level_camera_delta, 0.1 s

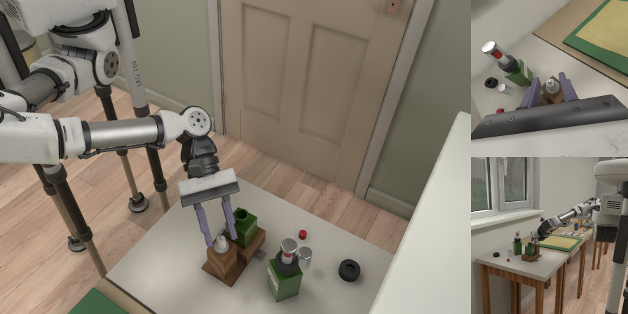R -35 656 420, 26 60 -76, -95 1 -32, 37. Base. Camera 780, -1 72 69, 100 1 0

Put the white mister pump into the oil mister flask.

R499511500 B500500500
